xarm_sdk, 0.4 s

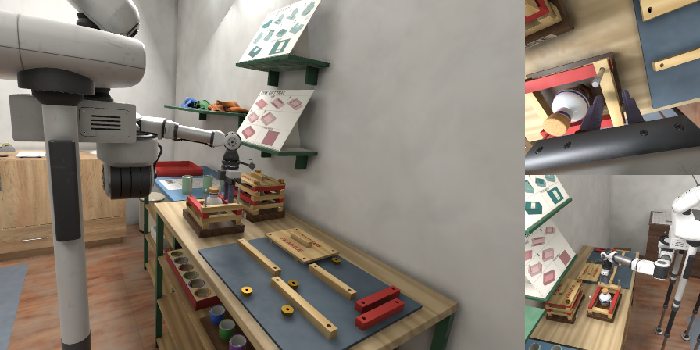R 632 213 146, 0 0 -100, -9 -100 0, 34. Base. Camera 116 -753 490, 55 80 -21, 83 -55 9
arm.set_servo_cartesian([631.8, 213.5, 146.2, -179.9, -0.1, -5.2])
arm.set_gripper_position(262)
base.move(0.0, 0.0, 0.0)

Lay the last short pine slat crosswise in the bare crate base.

arm.set_servo_cartesian([652.0, 134.7, 147.6, -179.8, -0.1, -19.2])
base.move(-0.1, 0.0, 0.0)
